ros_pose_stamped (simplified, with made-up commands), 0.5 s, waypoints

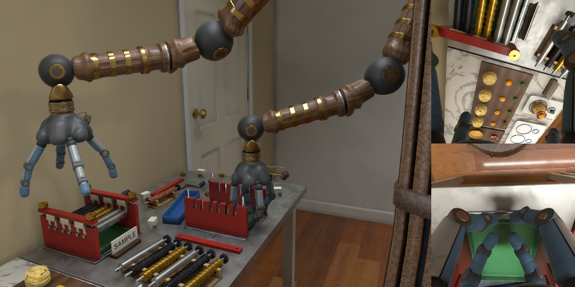R 391 244 812, 1 -2 -100, 32 95 -2, 31, tips 0 -25 178, 29 -1 180, 0 26 178, -26 0 179. L 501 760 1006, 0 0 -100, 0 -100 0, 195, tips 0 110 179, 140 0 163, 0 -110 179, -145 0 159. Base. Camera -462 944 1309, 81 -54 -23, -56 -83 -3
right_pose: {position: {x: 0.3907, y: 0.2441, z: 0.8124}, orientation: {x: 0.161, y: 0.987, z: -0.011, w: 0.008}}
right_gripper: {position: 0.0313}
right_thumb: {thumb_x: 0.0000, thumb_y: -0.0253, thumb_z: 0.1785}
right_index: {index_x: 0.0291, index_y: -0.0007, index_z: 0.1800}
right_middle: {middle_x: -0.0002, middle_y: 0.0256, middle_z: 0.1784}
right_ring: {ring_x: -0.0261, ring_y: 0.0001, ring_z: 0.1785}
left_pose: {position: {x: 0.5007, y: 0.7605, z: 1.0061}, orientation: {x: 1.000, y: 0.000, z: -0.001, w: 0.001}}
left_gripper: {position: 0.1954}
left_thumb: {thumb_x: 0.0000, thumb_y: 0.1097, thumb_z: 0.1789}
left_index: {index_x: 0.1399, index_y: 0.0000, index_z: 0.1629}
left_middle: {middle_x: 0.0000, middle_y: -0.1098, middle_z: 0.1788}
left_ring: {ring_x: -0.1447, ring_y: 0.0000, ring_z: 0.1589}
base: {forward: 0.0000, left: 0.0000, turn_left: 0.000}

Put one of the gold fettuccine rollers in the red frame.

right_pose: {position: {x: 0.3949, y: 0.2261, z: 0.9227}, orientation: {x: 0.161, y: 0.987, z: -0.011, w: 0.008}}
right_gripper: {position: 0.0312}
right_thumb: {thumb_x: 0.0000, thumb_y: -0.0256, thumb_z: 0.1784}
right_index: {index_x: 0.0267, index_y: 0.0000, index_z: 0.1791}
right_middle: {middle_x: -0.0003, middle_y: 0.0254, middle_z: 0.1784}
right_ring: {ring_x: -0.0260, ring_y: -0.0003, ring_z: 0.1787}
left_pose: {position: {x: 0.4917, y: 0.7514, z: 0.9999}, orientation: {x: 1.000, y: 0.009, z: -0.002, w: 0.002}}
left_thumb: {thumb_x: 0.0000, thumb_y: 0.1097, thumb_z: 0.1788}
left_index: {index_x: 0.1455, index_y: 0.0000, index_z: 0.1572}
left_ring: {ring_x: -0.1458, ring_y: 0.0000, ring_z: 0.1579}
